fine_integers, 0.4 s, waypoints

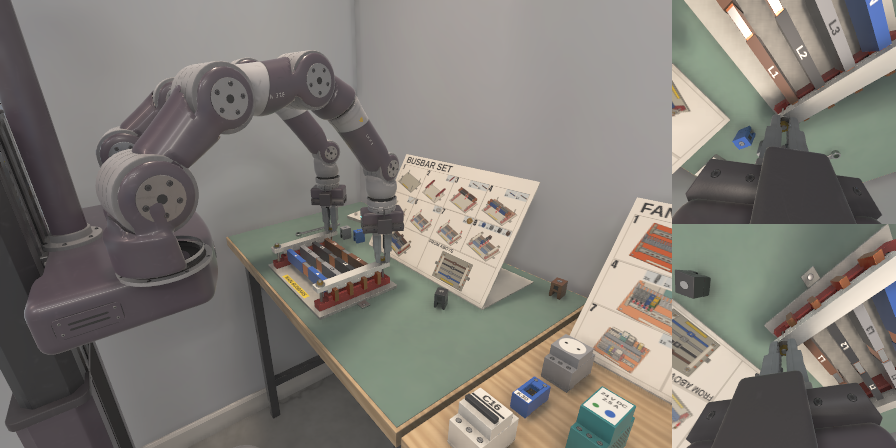R 533 -101 945, 1 0 -100, -87 49 0, 12. L 536 143 945, 0 -1 -100, -70 72 -1, 12. Base. Camera 33 -725 1361, 48 79 -38, 84 -53 -6
53343,-10142,94488,-15797,27085,-33,1190,53590,14254,94466,11830,-29077,144,1191,0,0,0

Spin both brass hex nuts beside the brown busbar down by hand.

53349,-10129,94509,-6767,30620,-13,684,53592,14275,94460,2311,-31326,84,691,17,14,1
